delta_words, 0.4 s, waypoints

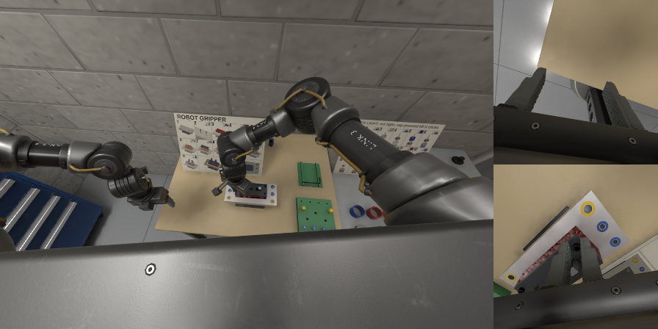R -42 681 271, 0 100 0, -83 0 56, 14. L -334 644 198, 0 100 0, 100 0 6, 76. Base. Camera 795, 0 86 51, 100 0 0

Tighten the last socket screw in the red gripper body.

R down 1 away 1 tipaway 0 close 14 L right 0 B500500500
